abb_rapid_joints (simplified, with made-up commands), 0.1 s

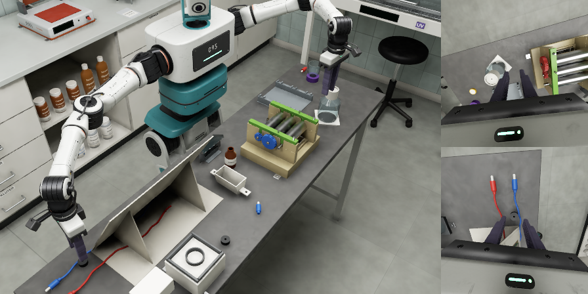R joints 109 77 -120 31 -78 87 -129, 320 -775 73, 0 0 -100, -99 15 0, 48. L joints 117 38 -107 81 -70 94 38, 519 240 201, 0 0 -100, -5 -100 0, 30. Torso joints 380. Base. Camera 1111 -1055 1122, -49 56 -66, 75 66 0
T_ROB_R: MoveAbsJ [108.5,77.4,-120.2,31.2,-77.9,87.3,-128.8], v10, fine, tool0;
T_ROB_R: g_MoveTo 48.2;
T_ROB_L: MoveAbsJ [116.7,38.5,-106.7,81.2,-69.7,93.8,37.6], v10, fine, tool0;
T_ROB_L: g_MoveTo 30.3;
Set_torso [380.4];
Set_base [0.0,0.0,0.0];

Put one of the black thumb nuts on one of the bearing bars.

T_ROB_R: MoveAbsJ [100.3,77.1,-119.5,30.8,-72.2,82.1,-129.8], v400, fine, tool0;
Set_base [-0.2,0.1,0.0];
